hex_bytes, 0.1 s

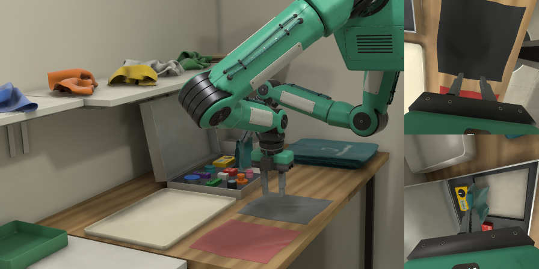R 136 464 2022, -42 88 22, 77 47 -42, 2. L 182 511 1542, 3 100 7, 85 1 -53, 40. Base. Camera 585, -1 21 98, 100 4 0

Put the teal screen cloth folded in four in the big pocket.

80080482281E7FF7FCFFF800800800800800800A2C800800800
